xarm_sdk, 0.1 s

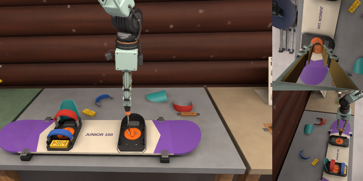R 620 -287 254, 1 5 -100, 100 0 1, 32. Camera -93 -367 717, 86 5 -51, 4 -100 -3
arm.set_servo_cartesian([619.6, -287.0, 253.9, 179.3, -3.0, 89.9])
arm.set_gripper_position(153)

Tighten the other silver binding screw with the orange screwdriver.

arm.set_servo_cartesian([619.0, -286.7, 253.8, 179.3, -3.0, 88.9])
arm.set_gripper_position(82)
